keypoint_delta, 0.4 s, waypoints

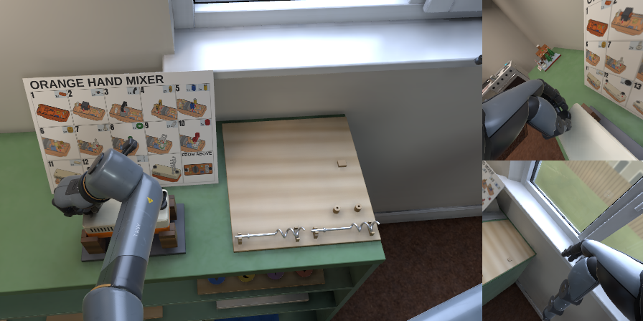R 521 606 579, 0 100 0, -40 0 92, 96, tips 17 -13 122, 29 106 123, 6 107 125, -18 107 121. L -296 855 420, 0 100 0, 99 0 -15, 16, tips 17 -31 123, 25 -64 124, 6 -63 124, -13 -41 57. Camera 1011, 3 84 53, 100 -4 0

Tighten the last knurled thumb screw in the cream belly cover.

R500500500t500500500i500500500 L500500500477500487524500511t501482494i499509497m500509496r500500500
